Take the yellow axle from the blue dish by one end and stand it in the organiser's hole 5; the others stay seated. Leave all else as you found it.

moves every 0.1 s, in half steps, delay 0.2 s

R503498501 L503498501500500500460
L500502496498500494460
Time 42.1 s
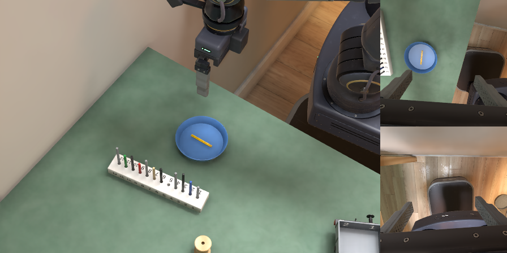C557 R540728517500600500548500588110e612657546 L517730432500600500548500588110e592657417

L494506485493502488460
L487516475487504479500
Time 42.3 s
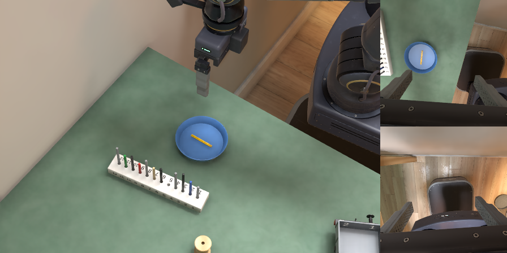C557 R540728517500600500548500588110e612657546 L517730432501600500548500588110e592657417

L483526466481504471460
L482538462480504467460
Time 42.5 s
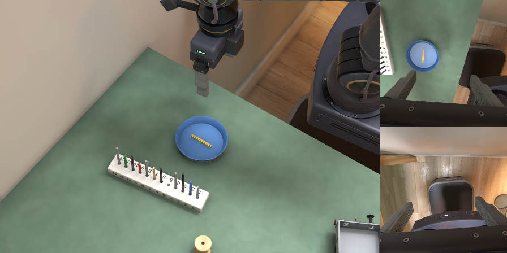C557 R540728517500600500548500588110e612657546 L516731430506600497549500587087e589656418

L482546462480506467500
L482554464480506467500
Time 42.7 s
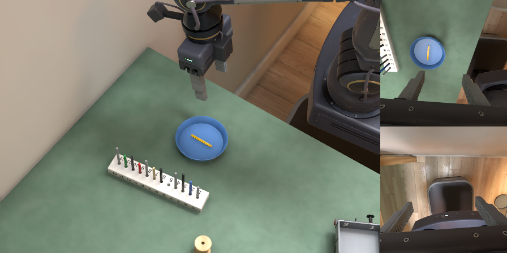C557 R540728517500600500548500588110e612657546 L514735426518598489550500587059e580657419

L482562468480506467500
L487562475482504473500
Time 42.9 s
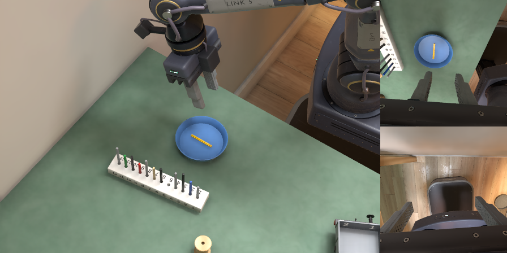C557 R540728517500600500548500588110e612657546 L511740422529594482552500586040e570658421

L493554483484504478500
L496540491489502485500
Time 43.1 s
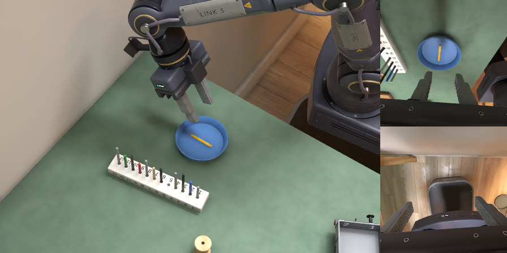C557 R540728517500600500548500588110e612657546 L509747419540588475554500584040e559661424

L498526496493502490500
L501514497496502495500
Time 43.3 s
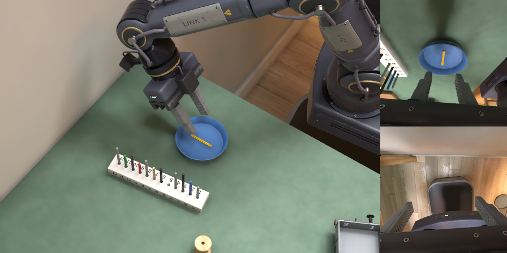C557 R540728517500600500548500588110e612657546 L508753417546583470555500584040e551665425

hold
L503500501500500500500
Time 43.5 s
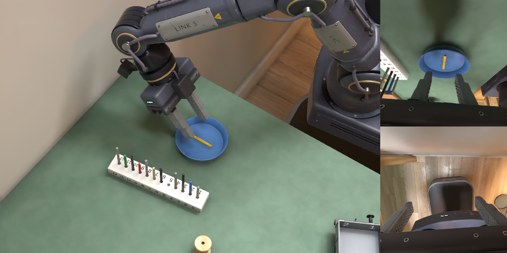C557 R540728517500600500548500588110e612657546 L508755417549581468555500584040e546667426

L503498501
hold
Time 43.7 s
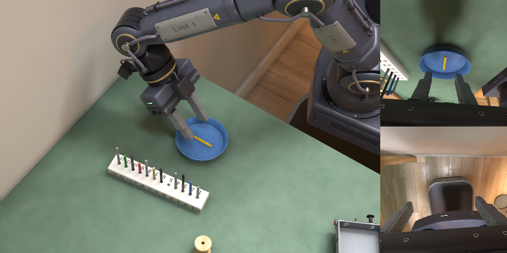C557 R540728517500600500548500588110e612657546 L508756417549581468555500583040e546667426

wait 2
L503496501
hold
L503496503
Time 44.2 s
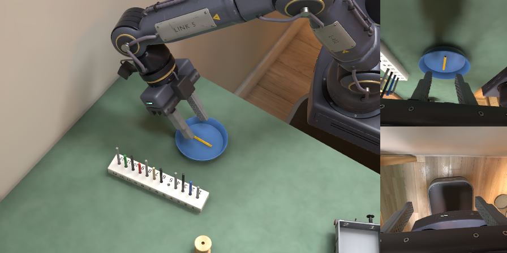C557 R540728517500600500548500588110e612657546 L508756417549581468555500583040e546667426

hold
L503498501
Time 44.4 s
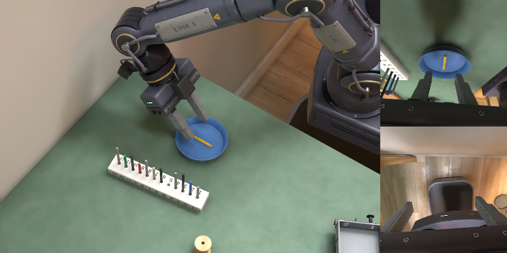C557 R540728517500600500548500588110e612657546 L508756417549581468555500583040e546667426

L502502499500500500473
L504518498
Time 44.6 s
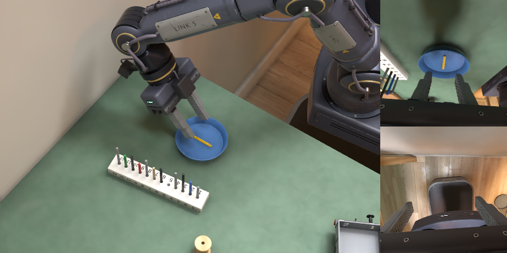C557 R540728517500600500548500588110e612657546 L508755417549581468555500583040e546667427

L504534500
L503534501
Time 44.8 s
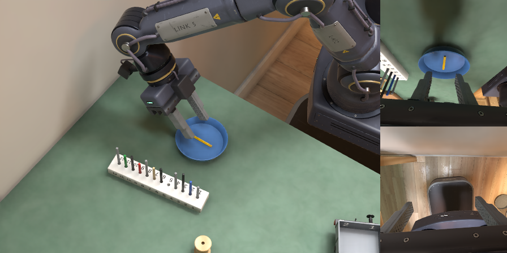C557 R540728517500600500548500588110e612657546 L508756417549581468555500583040e546667427

L503528501
L503518501
